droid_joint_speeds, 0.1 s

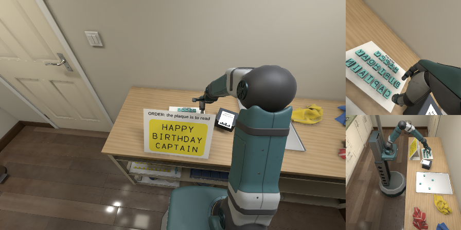R joints -6 29 108 18 3, 595 74 105, -20 1 -98, 98 6 -20, 30, tips 15 16 124, 15 78 125, 6 45 70. Torso joints 620. Base. Camera 17 182 747, 63 7 -77, 12 -99 0

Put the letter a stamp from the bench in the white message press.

[0.05, -0.34, 0.17, 0.23, -0.14, 0.66, 0.000, 0.000, 0.000, 0.000, 0.000, 0.000, 0.000, 0.000, 0.000, -0.001, 0.000, 0.000, 0.00]
